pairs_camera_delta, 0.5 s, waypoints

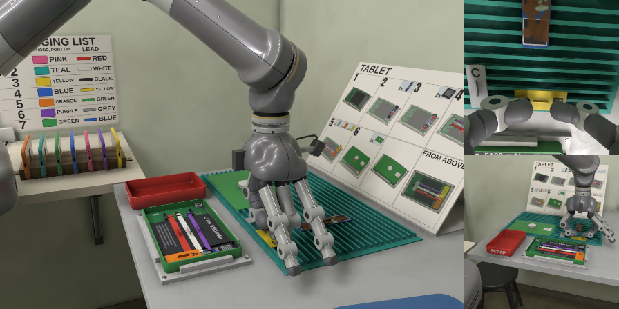R 65 132 664, 2 96 28, 38 25 -89, 17, tips 0 -21 158, 30 125 157, 0 19 160, -30 125 157. Camera 1152, 0 -95 -31

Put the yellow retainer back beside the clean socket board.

position x=+0 y=+4 z=+1 rotation rx=+0.0 ry=+0.1 rz=-0.1 grip=-10 thumb thumb_x=+0 thumb_y=+5 thumb_z=+0 index index_x=+0 index_y=+0 index_z=+0 middle middle_x=+0 middle_y=-5 middle_z=+0 ring ring_x=+0 ring_y=+0 ring_z=-1
